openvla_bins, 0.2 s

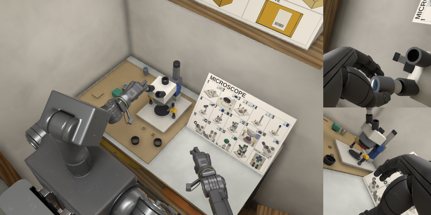R 134 219 1261, -7 24 97, -16 -96 23, 64, tips 12 1 105, 20 77 105, 6 78 106, -8 34 56, -18 33 50. L -84 -83 1361, 22 -27 94, -65 67 34, 24, tips 12 -21 104, 20 -57 105, 5 -57 105, -9 -36 47, -18 -35 43. Base. Camera 1278, 0 -62 -78

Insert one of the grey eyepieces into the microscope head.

128 128 128 128 128 128 202 128 128 128 128 128 128 128 128 128 128 128 128 128 128 128 130 128 132 128 128 128 29 128 128 128 128 128 128 128 128 128 128 128 128 128 128 128 128 128 128
